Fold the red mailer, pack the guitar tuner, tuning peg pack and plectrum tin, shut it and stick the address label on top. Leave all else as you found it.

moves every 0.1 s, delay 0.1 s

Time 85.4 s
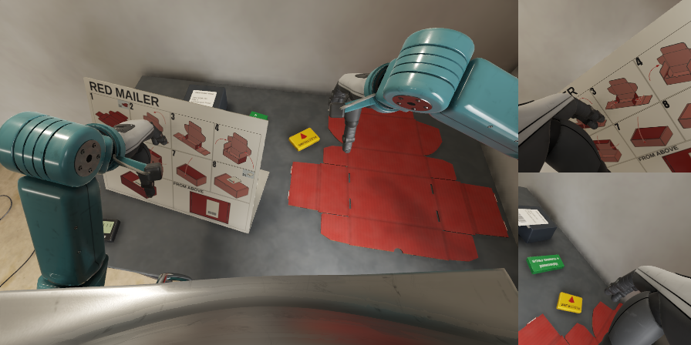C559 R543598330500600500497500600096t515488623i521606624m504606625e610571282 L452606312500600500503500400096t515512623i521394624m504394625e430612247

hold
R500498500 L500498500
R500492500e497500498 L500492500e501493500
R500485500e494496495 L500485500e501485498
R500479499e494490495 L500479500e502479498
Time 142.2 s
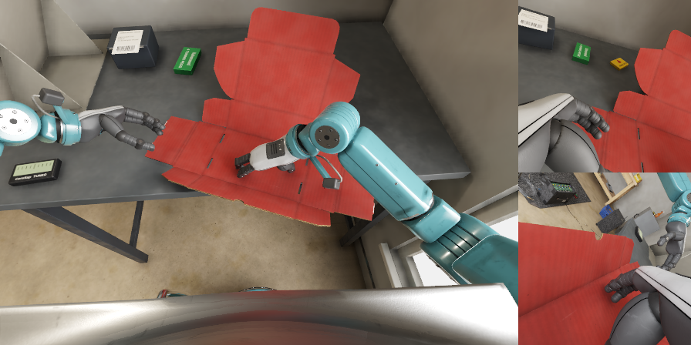C559 R506630322498597526400499496096t514488622i523609623m504604625e582603269 L446612337584552488510463408063t515492624i521414626m504414625e379574253

R504516499i498489503m501499501 L514507534492484507500
R504514499498500502500i498487504 L514507535492484507500t500502500i500498500m500497500
R504511499498499506500i499485504 L513507535493484507500t500502500
R504507499498498510500i499485504 L514507534493484507500t500502500i500497500m500497500
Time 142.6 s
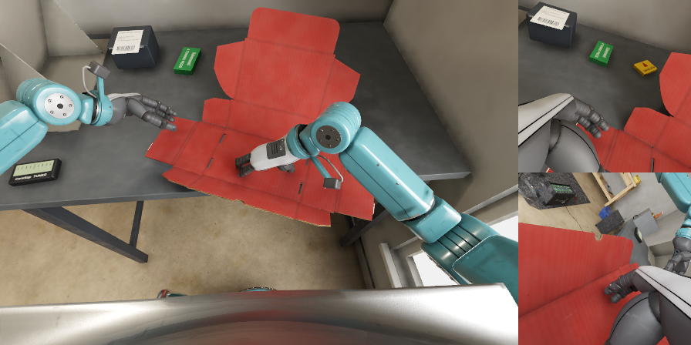C559 R506630322495597525400496495096t514488622i521600626m504603626e583603268 L451615352580560501534455417067t515494624i521412626m504412625e388577266

R504505499498498512500i500489503 L514507534493484507500t500502500
R502505500498498511500t510506502i500504500m500501500 L514508532493485507500t500502500i500498500m500498500
R501507500i500510498 L512510529493486506500t500502500
Ri500511497m500501499 L509514520495490505500
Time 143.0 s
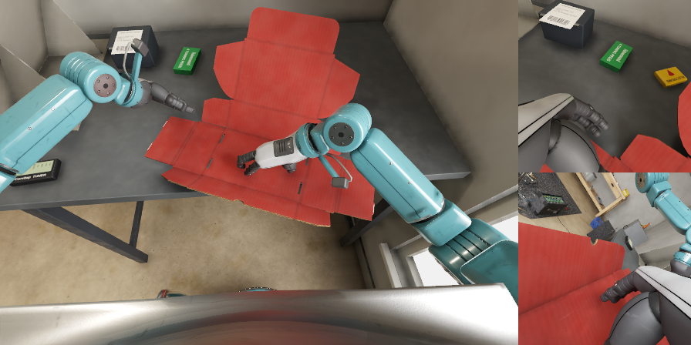C559 R507628322486596524401487493096t516489623i521596627m505604626e585603267 L457618365573568510555452432071t515496625i521410626m504410625e400579279

R501510499499500504500 L504519508498495503500
Rt508505501 L497517494e497504494
L492509483e484502486
R500510499 L488503476
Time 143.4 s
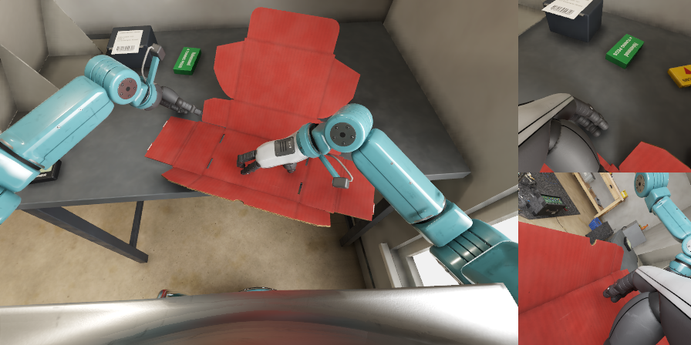C559 R507628322485596524401486493096t516489623i521601626m505604625e585603266 L456624364571570513559452435072t515497625i521410626m504410625e401580278

L487502474m500499500
L487502474
Rt506504500 L488502473
L488502473
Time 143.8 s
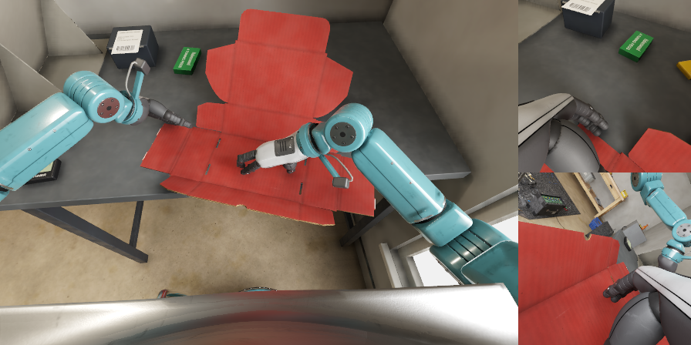C559 R507628322485596524401487493096t518491623i521601626m505604625e585603266 L451624353571570513559453435073t515497625i521410626m505409625e392580269

Rt505503500 L489502473
Rt503503500 L490502474m498500500
Rt501502500 L492502475
Rt503502500 L494502478
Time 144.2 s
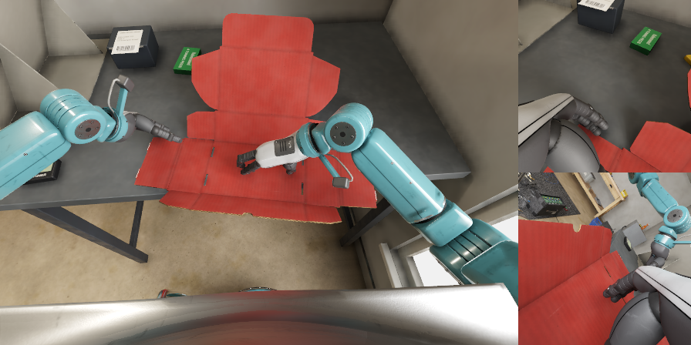C559 R507628322486596524401487494095t519492623i521601626m505604625e585603267 L446624343570570513559453434073t515497625i521410626m505409625e385578260

Rt502502500 L496503482m498501500
Rt500502500 L496503484
L497503484
L498502488
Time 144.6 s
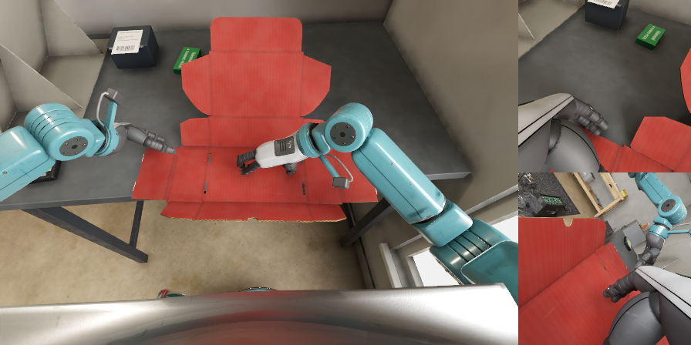C559 R507628322486596524401487494095t520492623i521601626m505604625e585603267 L444624335570570513559453434073t515497625i521410626m504409625e381576255

Rt499502500 L499502494
hold
Lm498502501
Rt498502501
hold
L501503500m498502500
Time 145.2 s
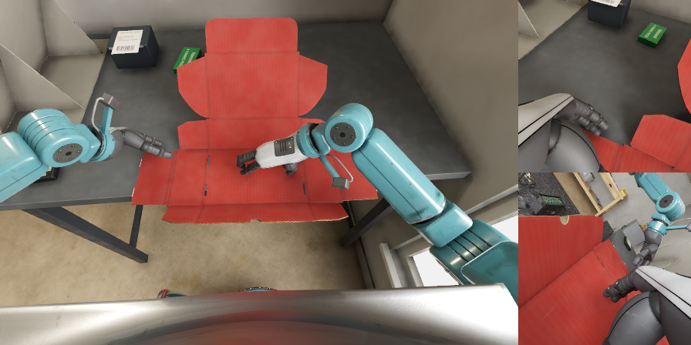C559 R507628322486596524401487494095t519492622i521601626m505604625e585603266 L444624334571570513559453434073t515497625i521410626m504409626e380576254

Rt498503501
hold
Rt497503500
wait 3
Rt496503500
hold
R501509502500499501500 L501500503499500497500
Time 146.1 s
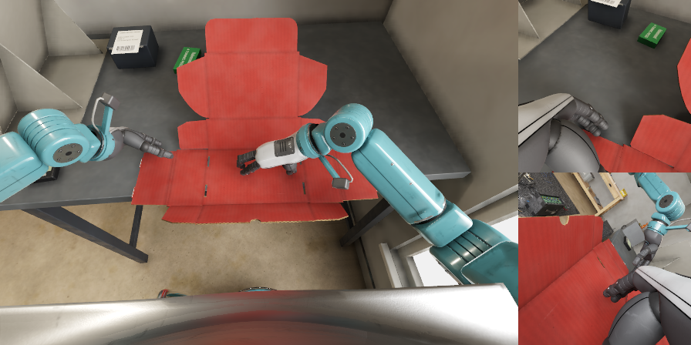C559 R507628322486596523401487495095t518492622i521601626m505604625e585603266 L444624334570570513559453434073t515497625i521410626m504409626e380576254

R501505503501501496500 L500492512498501492500
R502500503503503492500 L500486520498503487500e500493508
R502496498508503493500 L500486523499504484500m501500500
R502495492513502496500t500497501 L501491521500504482500m502499500
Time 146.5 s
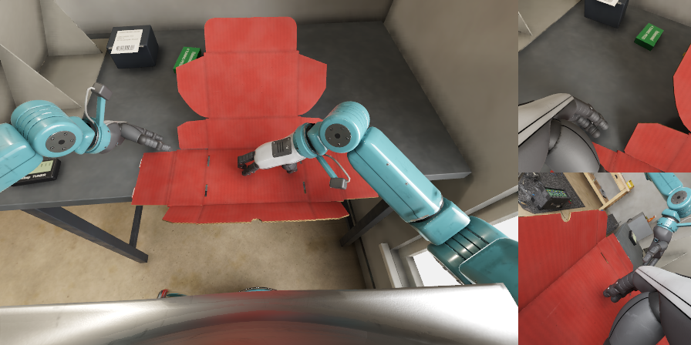C559 R508628322496596527400497498092t515495622i521601626m505604625e585602267 L445620339579560510550444434072t515497625i521410626m502410626e380574255

R502499488515501500500t500495501 L502494520500503481500
R502502489516501501500 L502494520500503481500
R501505489516500501500 L502494520499503481500
R500510490514500501500 L508494518499504483500
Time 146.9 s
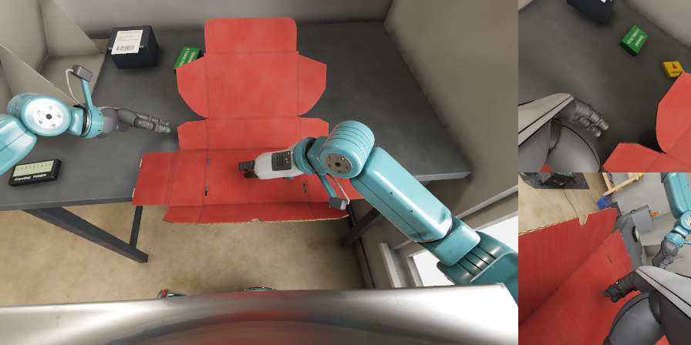C559 R509628318498588547400499499096t514490623i521602626m505604625e589605257 L446616347593536505530433432072t515497625i521410626m504410626e384578260

R500517494510500501500 L521495513500503487500
R500518498 L534498508500503491500
R501515499501500499500 L541499504500502495500
R502513501t504501500i503503499 L544500503
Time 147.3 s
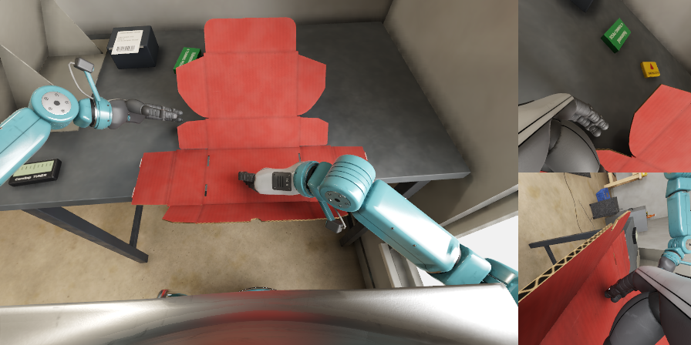C559 R508631317496581558400496499096t511490623i517602625m505604625e591607252 L456613352598520500514428432072t515497625i521410626m504410626e392583266

Rt506501501 L545500502500501499500
Rt507501501 L538499499503503498500
Rt508501501i505504499 L521497492509505498500
Rt509501501 L505495486515506498500
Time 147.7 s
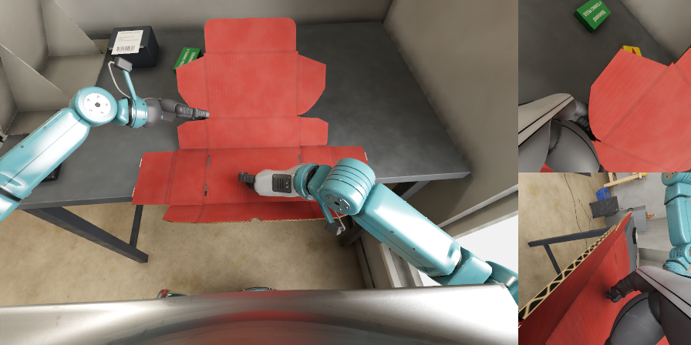C559 R508631316496581559400496499096t510490623i517602625m504604625e591607251 L473613351598517497510430429072t515497625i521410626m504410626e397587268

Rt510501501i506504499 L498493483518507498500
Rt511502501i506504499 L498494483518507498500i500499500e491505481
Ri507504499 L499494484518507498500
R501513502498500499500t512502500 L498494484518507499500
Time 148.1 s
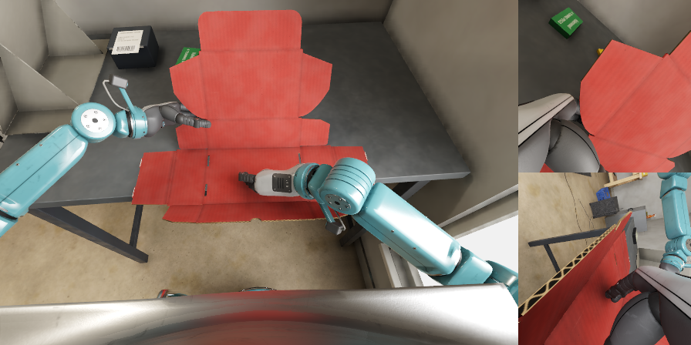C559 R508631317497581559400497499096t512490623i518602625m504604625e591607251 L473610344598516492501450413073t515497625i521409626m504410626e394589260

R501513501499500499500i508504498 L498497483518508501500
R501513500500500499500t512503500i508505498 L497500483517509503500
R501514500500500499500i508504498 L497501483517509503500
R501514499501500499500t513504501i508504498 L496502481517509504500
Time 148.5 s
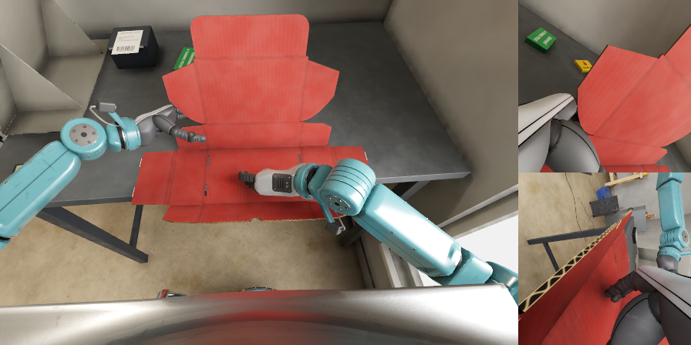C559 R508630317497579561400497499096t513490623i520603625m505604625e591607250 L472608336597521485490474404073t515497625i521409626m504408626e393592253

R501514499503500499500t513505501i508504498 L495505477517509505500
R501515499505500500500t515505501 L495509474516509506500i500501500
R501515498506500500500t513505501i508504498 L496512472515510507500m500503499
R501515498508500499500 L497517472514510509500m499503499
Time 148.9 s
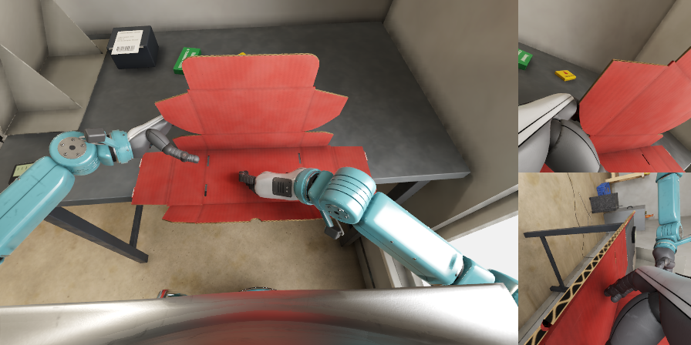C559 R509630317497573568400496499096t514490623i521603625m505604625e592608246 L470611326592532479479497402074t515497625i521409626m505407626e391594245

R500516498510500499500t514505501 L498522474512511510500m499504499
R500516498509500499500i507504498 L499523479509510510500
L499515489i500499500m499503500
R500514500499500499500t513505501i507505497 Lt500496500i500502500
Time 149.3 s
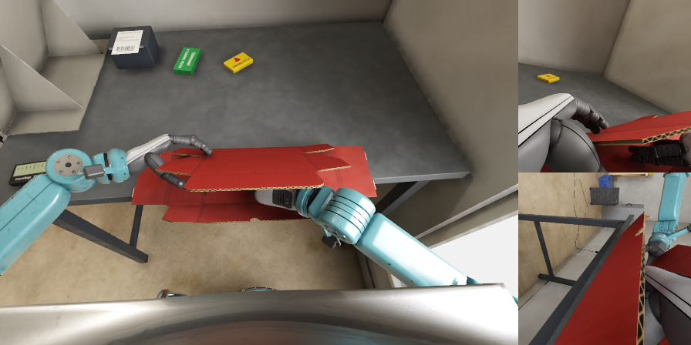C559 R508630317496561579400496498096t514490623i521603625m505604625e592608240 L469619316584548474466511407076t515497625i521409626m506403624e390594241

R500514501i508506497 Lt500493500i500504500
Rt512505501i508506497 Lm497508501
Ri508507496 Lt500503500i500499500m498508501
Rt511505501i508508496 Lm498509501
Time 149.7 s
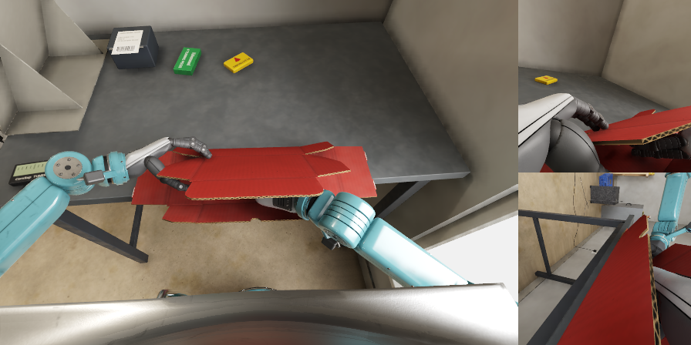C559 R508630317496561579400496498096t514490623i521603625m505604625e592608239 L468619316584548475465512407070t515491625i521411626m507402624e390594241

R500514501i508508496 Li500498500m497511502
Ri508508496 Lm497512502
Rt511505501i508509495 Lm497514501
Rt510504501 L502506498497502501500m496514501
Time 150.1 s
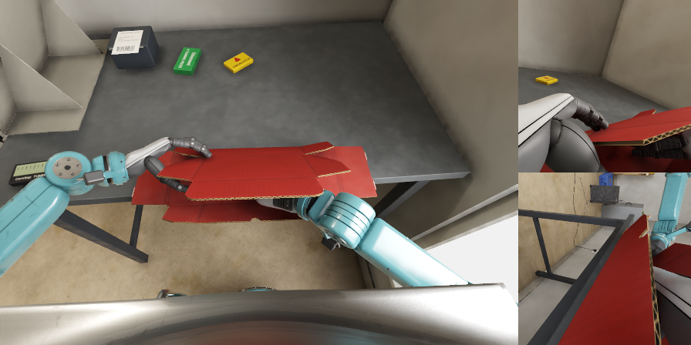C559 R509630317496561579400496499096t514490623i521604625m505604625e592608239 L468619316584548475466512407076t515497625i521409626m507403625e390594241

L498502503496499499500m496516500
Rt510504501i509509495 L491494515494494494500m496516500
L480491526493490490500i500501500m496516499
L471492529496488489500m497511499
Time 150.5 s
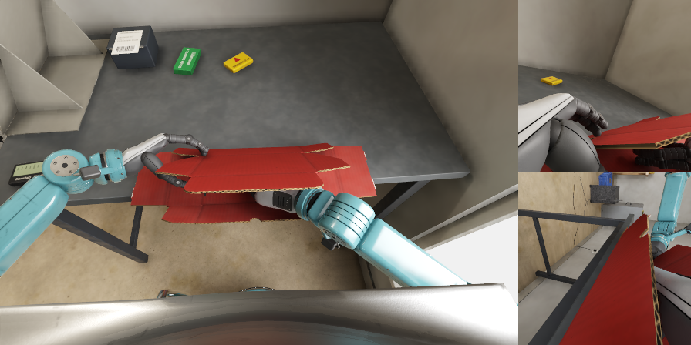C559 R509630317497561579400495499096t513491623i521606624m505604625e591609239 L465616321589540479473509404069t515497625i521409626m503416625e391595241

L466498527500489489500m499504499
Rt510504501 L462506522504490491500m499500500
L465508511507491492500t500499500m499498500
L473506493509492493500m500496500
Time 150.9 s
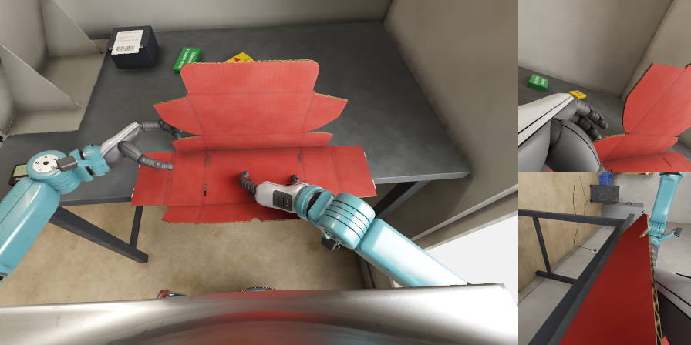C559 R509630317497561579400495499096t513491623i521606624m505604625e592608239 L450616330596528494489517402068t515497625i521410626m502418625e396599239

R499507503494499498500 L485502474510494494500t500498500i500502500m500497500e507508465
R499494506487498498500i509507496e498498526 L497497459509496496500t500499500m502497500e505505454
R496487510481498498500t509504501 L506494452509497497500i500499500e508503447
R493489513480499498500t505503501i505505497 L509493448509498497500t500499500i500501500m502497500e513501446
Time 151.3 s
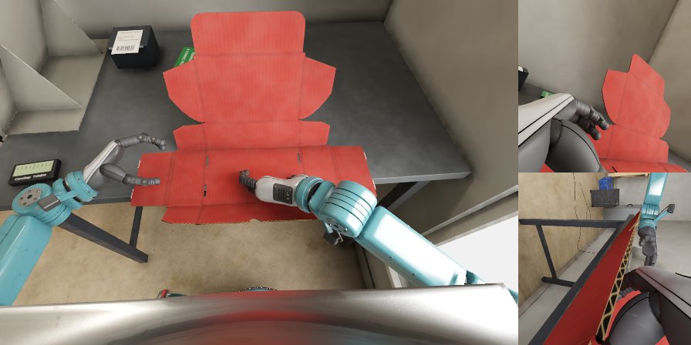C559 R508628318497572569400497498096t521494623i528609623m505604625e591608247 L448615315597522505498531405068t515496625i521411626m503414625e399601220

R492494514481499499500t496499501i496498500 L509494446510497497500t500499500i500499500m501500500e520499446
R492498514481499499500t494497501i493495502 L509497446510496496500t500495500i500504500m501502500e527498447
R491499515481499499500t494497500i493496501 L511502450511495496500t500499500i500501500m500502500e536499452
R491499515481500499500t497498499i496499500 L513508457513494496500t500496500i500504500m500503500e543502463
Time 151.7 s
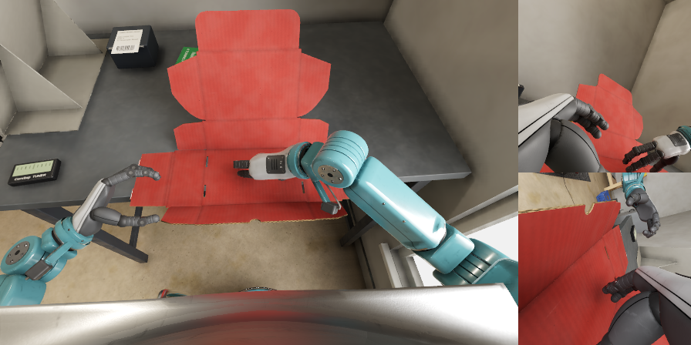C559 R505627323497588546400498498096t517492624i523603625m505604625e584605263 L451613293598516514506545411064t515493625i521413626m504415625e410601197

R491500515481500499500 L516517472515493497500t500496500i500504500m500505500e545507480
R492503514482500498500t499499500 L519527492516492499500i500504500e542516504
R493509511486500499500i500503499 L518527505514494500500t500496500i500505500
R497518506492500500500 L510516506i500502500m500501500
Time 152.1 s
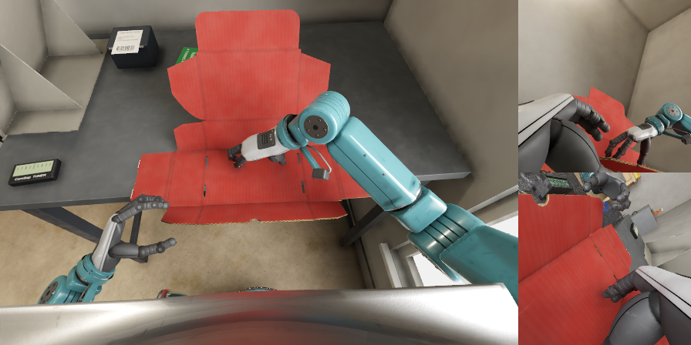C559 R502629327499597523400499498096t515490624i521600626m505604625e576601274 L458622287596509528516563424056t515489625i521417626m504419625e427606195

R499519502 Lt500491500i500506500m500503500
R501517499i500503499 Lt500501500i500501500m501500500
Ri501505498 Lt500495500i500505500m500502500
L500501502500500500500t500502500i500499500m500499500
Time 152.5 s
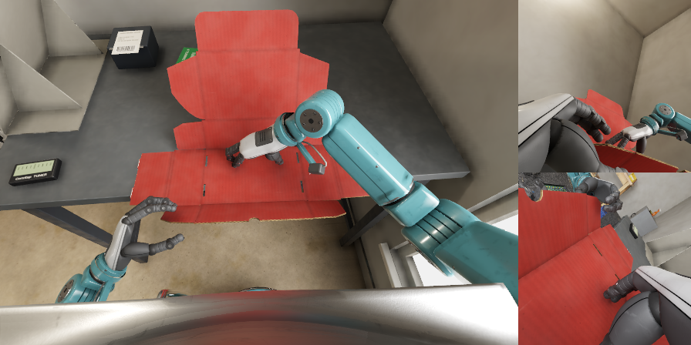C559 R500630328497598521400497498096t513488623i520600626m505604625e575601274 L459623288596509528516564425050t515486625i521421626m504421625e428607197

Rt503502501i502506498
Rt503503501i503507498
Ri503508497 L507500506498500500500
Rt503503501i503508497 L522498514496500500500
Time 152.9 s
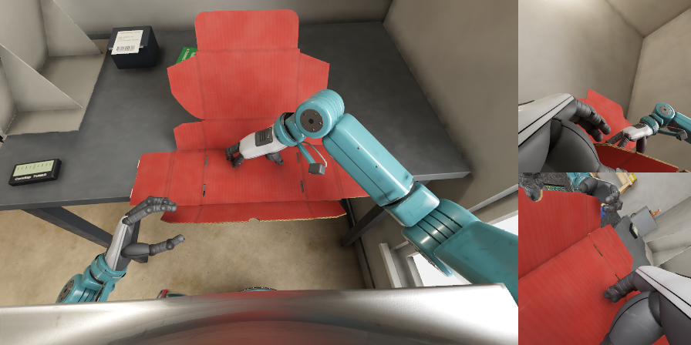C559 R500630329497598521400498498096t513488623i520602625m505604625e575601275 L460623289596509528516564424051t515486625i521420626m504420625e429607197

Rt504504502i503506498 L531495519493501501500t500498500i500502500e503503505
R503516500m499500501 L528492520489503502500t500493500i500504500m500502500e488500505
Rt504505502 L519491518486505503500t500497500m500503500e474497507
Ri503505498m499499501 L511489516484507504500t500494499i500504499e465495510
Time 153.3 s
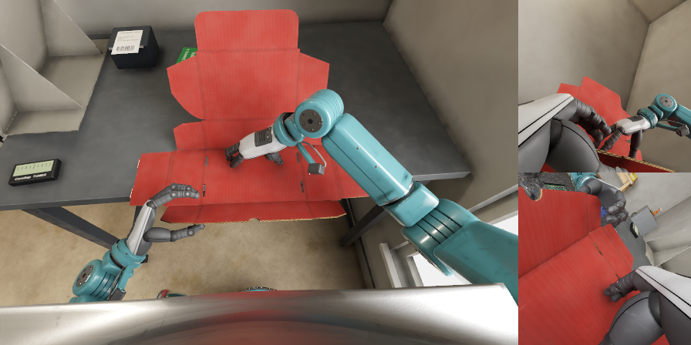C559 R500630329498598522400498498096t514488623i522606624m505604625e575601275 L471621296596515522511552416045t515483625i521423626m504422625e425607199

Rt504505502i502502499 L507489516483508505500t501490498i500506499m500504499e457493517
Rt505506502 L506490520484508506500t502483497i500510498m500505499e450491528
R503516500499500498500i501501499 L506491523486508508500t502484497m500505499e446487541
Rt505507502i501501499 L507492525487509509500t502483496i500509498m500505499
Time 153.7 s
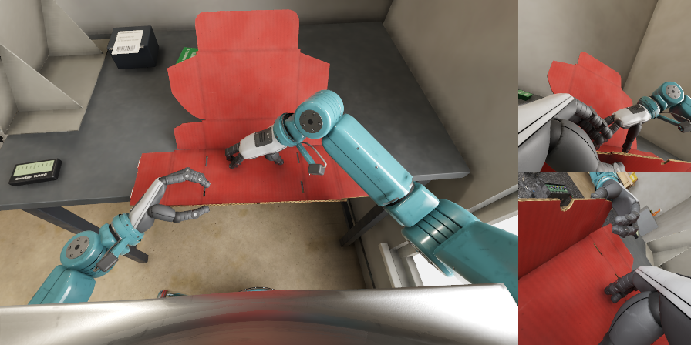C559 R500630329497598522400498498096t514488623i522606624m504604625e575601275 L475617302596527505496532405029t515474623i521432624m504427624e405603211

Rt506507502i501501499 L505495527489510510500t502488497i500504499m500502499
Ri501500499 L501500529493511512500t502489497i500503500m500501500
Rt506509503 L498507531497512513500t501493498i500500501
Ri500500499 L497513531501512513500t501489497i500503500m500501500
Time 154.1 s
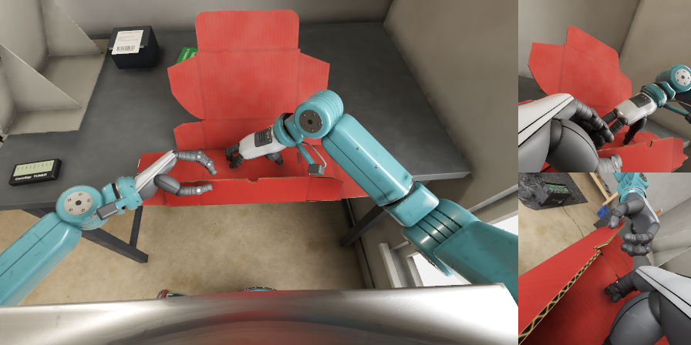C559 R500630329498597522400498497096t514488623i522605624m504604625e575601275 L476617312589543486476520405020t517468622i521436623m504429624e392597234

Ri500499500m499500502 L496511520502508508500t500496499i500499500m500499500
Rt506510503 L494501499501499498500t499496500i500501500m500505500
L489494481500493491500t498499501
R503516500t507510503i501500499 L483494472500492488500t498504502i500498501m500502501
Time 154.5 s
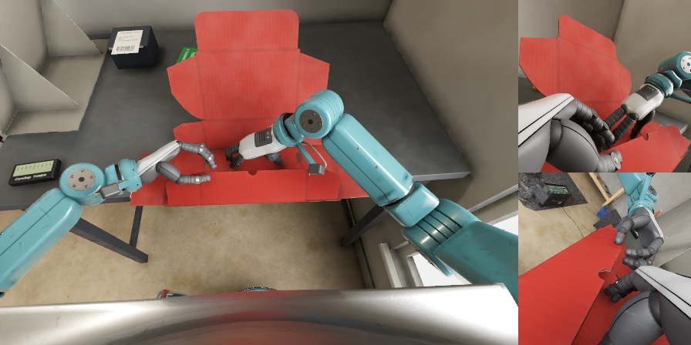C559 R500630329497597522400498497096t514489623i521604625m504604626e575601274 L473618313589543485474522406014t518464622i521437623m504432624e392597234

Rt507510503i501501499 L477499473501494488500t497512502i500492501m500496501
Rt507511503i501502499 L471504476502497489500t498514502i500490502m500494501
Ri500502498 L465507481503500492500t498512501
Ri500503498 L460508487503501494500t498508501
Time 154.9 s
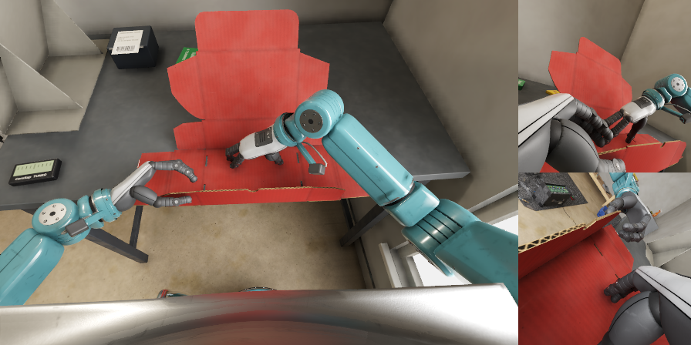C559 R500630329497597522400498497096t515489623i521604625m504604626e575601275 L462618303595531491482527405035t516478624i521428625m504428625e395598217

R503511499 L459508492503501495500t499503500e499497490
R505500496499500498500t507512503i501503498 L458508494502500496500t500499500
R509495491500500499500i501503498m500498500 L466509488500499498500
R516498486502500500500i501504498 L483512475497497499500
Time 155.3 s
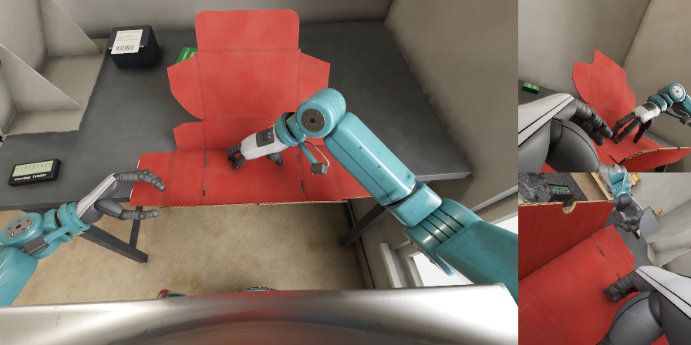C559 R503629326498598522400499496091t519498626i522604625m503604626e577601273 L446621298596526492484530406037t515480625i521427626m504427625e394596212

R518506487503501500500t502501501i500501500m501500499 L497515463494496500500
R511515493t497494499i499500500 L502516460493495500500
R505520498t498491498 L502513469495496500500
R504519500t500490497 L502507485497498500500
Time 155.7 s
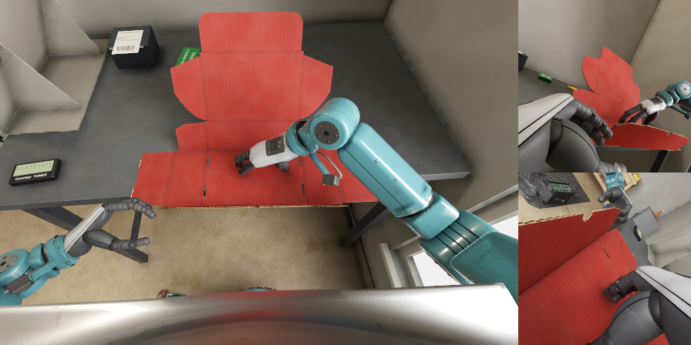C559 R506630323499597525400500497091t514497626i521604625m504604626e582602270 L445627284597526496490523403037t515479624i521427626m504427625e397593199

Rt502491498
Rt504491498i501499501 L501501502
Ri501498501
Rt506495498i501497501m500498500 L508500501
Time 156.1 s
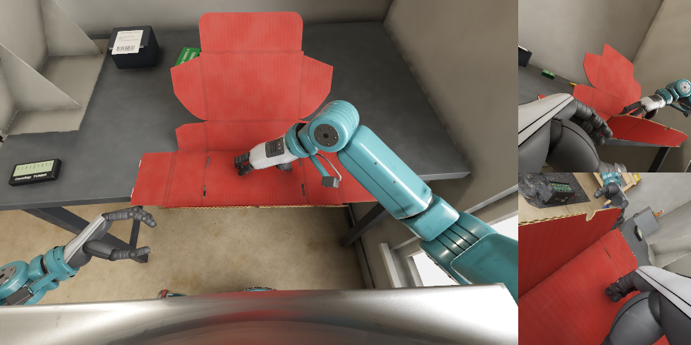C559 R506630323497597525400498497096t512490623i520605624m504605625e582603269 L445627283597526496491522403037t515479624i521427626m504427625e397592198

R505515502499500499500t506496499 L526500502500502500500e503503501
Rt507496499i502497501 L534499508500503500500t500503500i500497500m500497500e502506509
Rt508497500m500498501 L524496522500504500500
Ri502496502 L513495534500504500500t500504500i500496500m500496500
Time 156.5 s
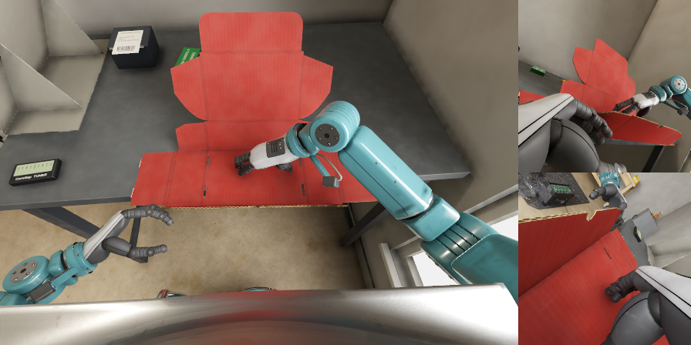C559 R506631323497597525400498496096t513489623i521605624m504604625e582603269 L455627286596526493487522403040t515481625i521425626m504425625e398595202

L509494540500504500500t500504500i500497500m500496500
Rt508498500i502495502 L514494536t500501500i500499500m500497501
L524497525
Rt509499500 L532499513t500498500i500501500m500501500
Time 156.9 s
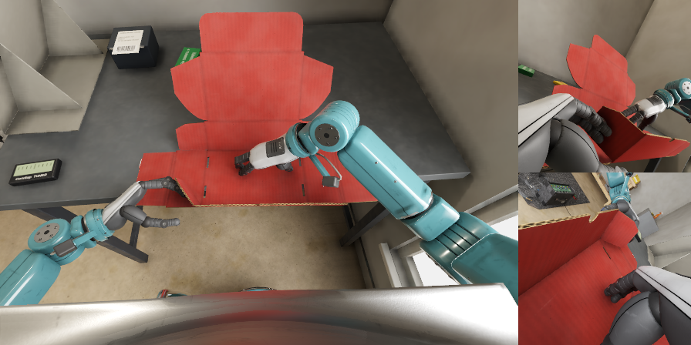C559 R506630323497597525400498496096t514488623i521604625m504603625e582602269 L462624300596525489483522404045t515483624i521424625m504422626e398600216

L534501505t501493499i500504499m500503499
Rt509499500 L530501501t501486498i500508499m500505499e506505505
Rt509500500 L526501500t502478495i500513497m500507498e504504504
L521501499t501481496i500512498m500507499e504504503
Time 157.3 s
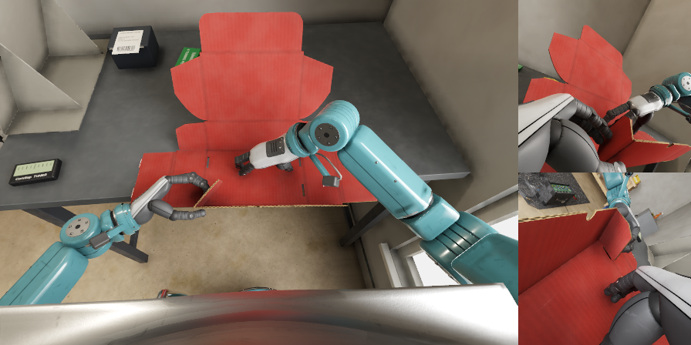C559 R506630324497597525400498496096t514489623i521605625m504604625e582602270 L474625300596526489483522404027t516472623i521432624m504427625e401603218

Ri501495501 L516500499t501489497i500506498m500504499e504503501
Rt510501501i501494502 L511500499t501491498i500506499m500505500e503502501
L509500499t501492498i500506499m500506499e503502500
L508500499t501491498i500506499e503501500
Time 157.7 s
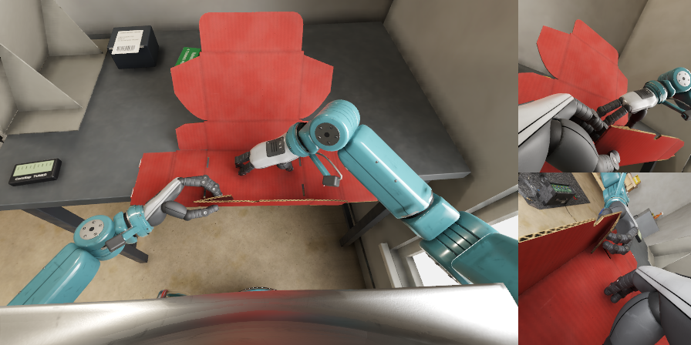C559 R506630324497597525400498496096t514489623i521605625m504604625e582602270 L480624299596526489484522404010t516462621i521441622m504434624e403603218

Rt510502501i501493502m500499500 L506500500t501490497i499507499m500505499e502501501
L506500500t501488496i499507498m500504499e502501502
L506500501t502486496i500509498m500504500e502502502
Rt510503501m500501500 L503501502t501492498i500505499m500501500e501501502
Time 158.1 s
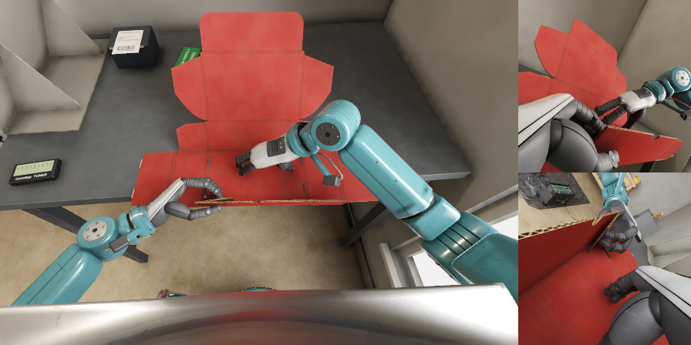C559 R506630324496597525400497496096t515488623i522604625m504603625e582602269 L481624299596526490484522404006t515462622i520442623m504439622e403604218

Rt510504501m500501500 L495501504500501500500t501499500i501500500m500498501e499500502
Ri500493502 L486501505t500499499m500498500
Rt511505502 L476501505t500500499i500499499m500497500
L467501503t500497499i500501500m500500499
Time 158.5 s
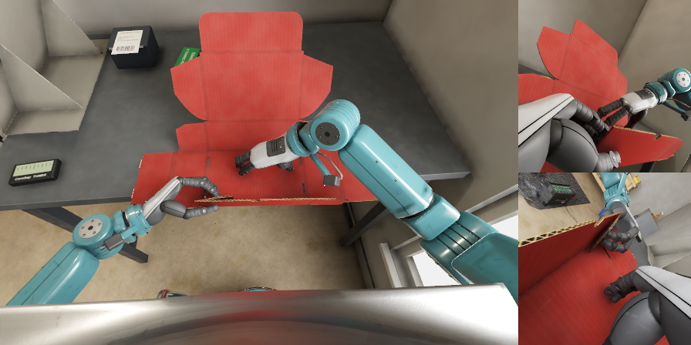C559 R506630324497597525400498496096t514488623i521605624m504604625e582602270 L475624300596525489483522404010t516465622i521441623m504438623e402603218

Rt511505502 L459500502499500501500t500497499i499501500m500499500
Ri500492503 L456499508497500503500t500501499i500496500m500495500
R503516500t511506502i500491503 L459499523492500507500t499513501i500487501m500488502
L464498537489499509500t499511502i500491502m500493502
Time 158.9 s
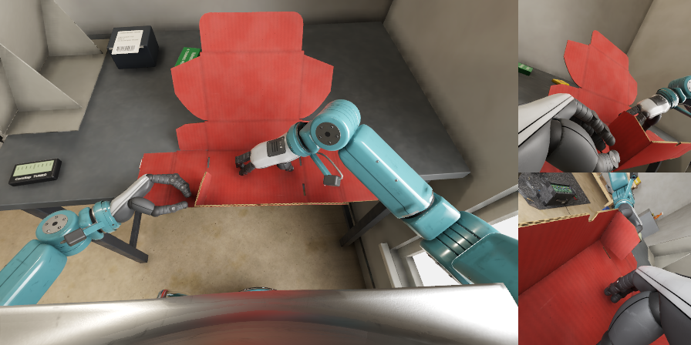C559 R506630324497597525400498496096t515488623i521604625m504604625e582602270 L458624304595530488482516403016t515466622i521437623m504433623e394598220

L469499545487498509500t500514502i500488502m500491502e475480541
Rt511507502 L475500547487496507500i500494501m500496501
L482501548489493503500t500507501
Rt511508503 L489503547491491499500m500501500
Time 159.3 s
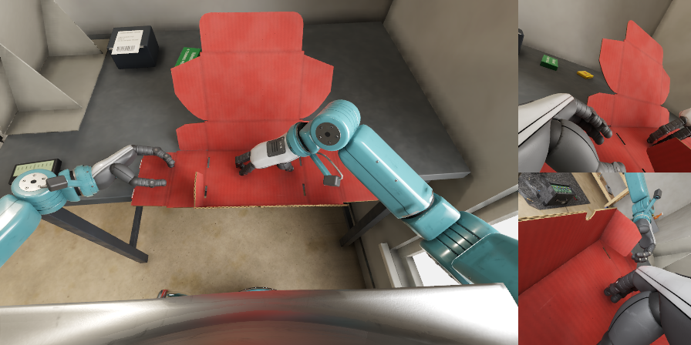C559 R506630324497597525400498495096t515488623i521604625m504604625e582602270 L447624323592536487487497401039t515479624i521426625m504425625e388592237

L493505546492490496500m500501500
Ri500491503 L495505545493490495500t500499500
Rt511509503 L497505545494489495500t500499500
L498505545494489494500t500497500
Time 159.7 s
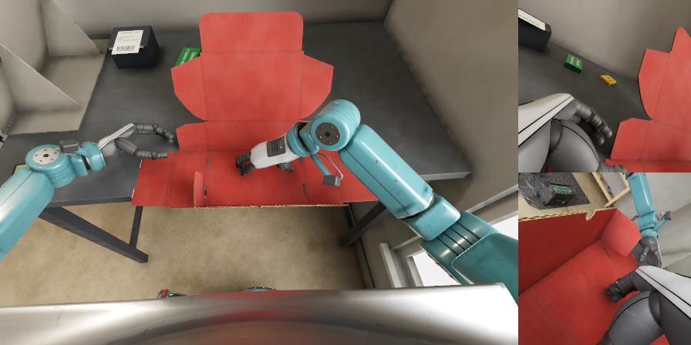C559 R506630324497597525400498495096t515488623i521603625m504604625e582602270 L445625342596528497500487401039t515480624i521426625m504426625e394595250

L498506545493488494500t501494499i500503500m500501500
Rt511510503 L505505539494490495500t500499500i500501500m500500501
L521504527496493497500t500501500m500501500e514501518
L531502509498498499500t500506500i500496500m500497500e507502507
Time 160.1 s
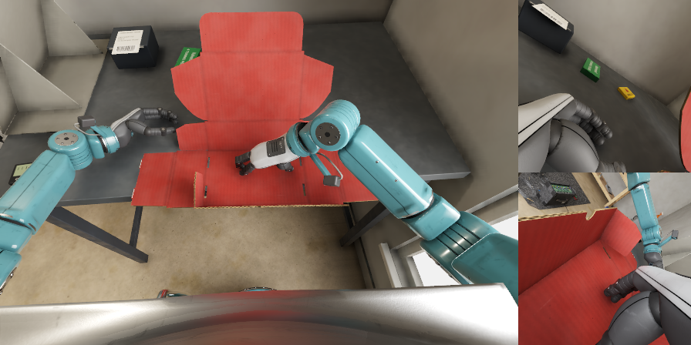C559 R506630324497597525400498495096t515488623i521603625m504604625e582602269 L449626358597521508512479403036t515478624i521427625m504426626e402595261

Rt512511503 L528500490499504500500t500505500
L520498475500510500500t500506500i500495500m500496500
Rt512512503i501492502 L513497465500514500500t500507500i500494500m500494500
L514496465500513500500t500507500
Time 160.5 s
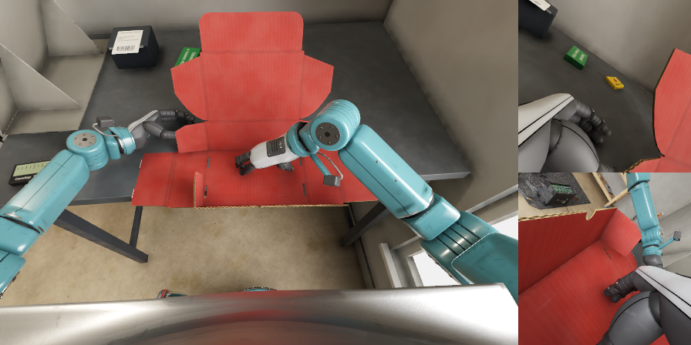C559 R506630324497597525400498495096t515488623i521603625m504604625e582602270 L458625349598521496501478402046t515483624i521422625m504422625e400596258

L524497473500508500500t500507500
Rt511513503 L531499484t500499500i500501500m500501500
L528500493t501492500i500505500m500504500
L522501498t501484498i500509499m500506499
